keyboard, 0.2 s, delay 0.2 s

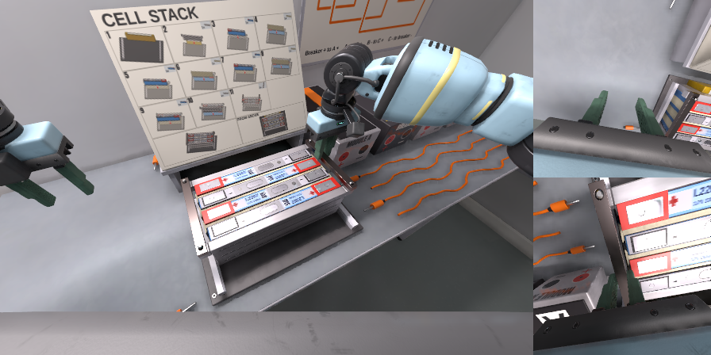R 151 349 381, 0 100 1, -91 1 -42, 18. L -358 279 199, 0 100 -1, 91 0 42, 50. Base. Head 0 50. Camera 462, 0 77 64, 100 0 0

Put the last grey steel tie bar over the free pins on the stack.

R> z14
